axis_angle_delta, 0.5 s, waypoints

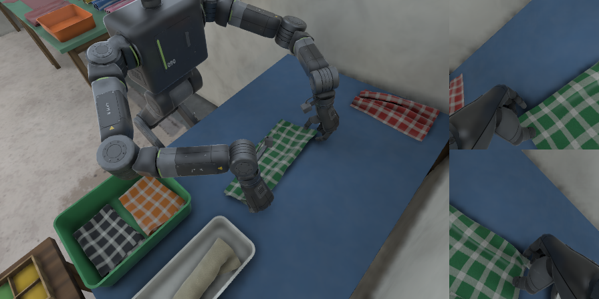R 546 -184 26, -42 0 -91, 91 0 -42, 26, tips 15 15 126, 16 69 129, 6 43 72, -10 41 62, -21 40 57. L 559 156 26, -42 0 -91, -91 0 42, 29, tips 15 -15 125, 15 -73 126, 6 -44 70, -10 -41 62, -21 -40 56. Base. Camera 778 -454 740, -48 39 -79, 74 66 -12

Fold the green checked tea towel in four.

right position: 0.0 0.0 0.3; rotation: -0.01 -1.00 0.06 1.2; gripper: 5.2; thumb: 0.0 -1.1 -0.1; index: 0.0 3.0 -0.6; middle: 0.0 0.0 0.2; ring: 0.0 0.0 0.4; little: 0.0 0.0 0.2
left position: 0.0 0.1 0.2; rotation: 0.21 -0.97 0.15 0.9; gripper: 5.2; thumb: 0.0 1.0 -0.1; index: 0.0 -2.5 -0.2; middle: 0.0 0.1 0.4; ring: 0.0 0.0 0.4; little: 0.0 0.0 0.2
base: 0.0 0.0 0.0
